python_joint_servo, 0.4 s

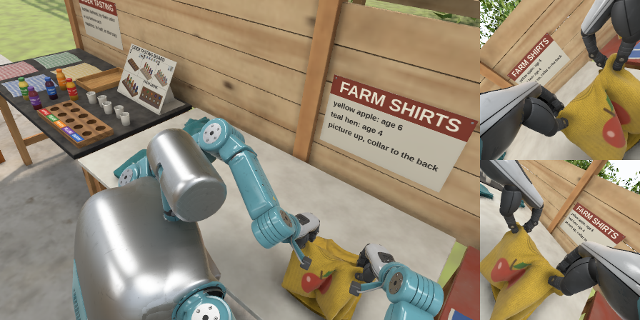R joints 120 80 -79 111 119 -65 -11, 492 -284 233, 7 24 -97, 68 70 22, 3, tips 21 39 123, 19 58 125, 4 56 125. L joints 148 -23 -93 83 88 -102 117, 429 -149 233, 21 7 -97, -93 -29 -22, 4, tips 13 -40 123, 21 -57 125, 5 -60 125. Torso joints 165. Base. Camera -19 -524 906, 43 68 -60, 86 -50 4
right.servo_j([2.090, 1.396, -1.382, 1.937, 2.069, -1.128, -0.200])
right.gripper.move(0.003)
right.move_thumb(0.021, 0.039, 0.123)
right.move_index(0.019, 0.058, 0.125)
right.move_middle(0.004, 0.056, 0.125)
left.servo_j([2.582, -0.400, -1.617, 1.445, 1.539, -1.777, 2.048])
left.gripper.move(0.004)
left.move_thumb(0.013, -0.040, 0.123)
left.move_index(0.021, -0.057, 0.125)
left.move_middle(0.005, -0.060, 0.125)
torso.move(0.165)
base.move(0.000, 0.000, 0.000)

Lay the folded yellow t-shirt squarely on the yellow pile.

right.servo_j([2.056, 1.376, -1.397, 1.924, 2.047, -1.097, -0.216])
right.gripper.move(0.000)
right.move_thumb(0.018, 0.058, 0.115)
right.move_index(0.020, 0.042, 0.119)
right.move_middle(0.004, 0.051, 0.122)
left.servo_j([2.549, -0.383, -1.642, 1.474, 1.523, -1.757, 2.065])
left.gripper.move(0.000)
left.move_thumb(0.017, -0.059, 0.115)
left.move_index(0.020, -0.045, 0.120)
left.move_middle(0.005, -0.051, 0.121)
